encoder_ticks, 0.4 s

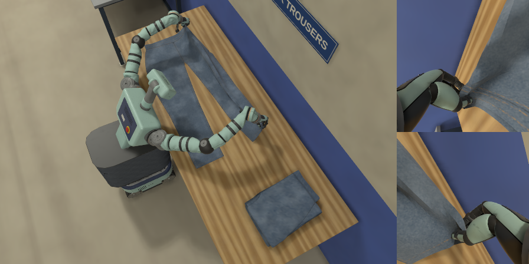R joints 137 77 -85 59 108 -89 33, 761 -428 122, 1 -27 -96, 100 1 0, 0, tips 15 28 105, 18 42 105, 3 40 107. L joints -38 128 78 57 107 -76 16, 697 556 88, 0 41 -91, -100 -1 0, 1, tips 16 -35 104, 17 -52 103, 4 -45 108. Torso joints 7. Base. Camera 102 -1025 1710, 17 41 -90, 90 -43 -3
3611,2925,1080,2716,3281,1036,2418,0,15,28,105,18,42,105,3,40,107,1620,3510,2937,2700,3262,1181,2230,1,16,-35,104,17,-52,103,4,-45,108,7,0,0,2048

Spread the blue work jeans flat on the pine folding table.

3639,2980,1095,2789,3299,1002,2459,0,17,64,86,16,21,94,5,26,98,1654,3463,2945,2753,3271,1153,2261,0,17,-64,87,17,-41,99,4,-26,97,7,0,0,2048
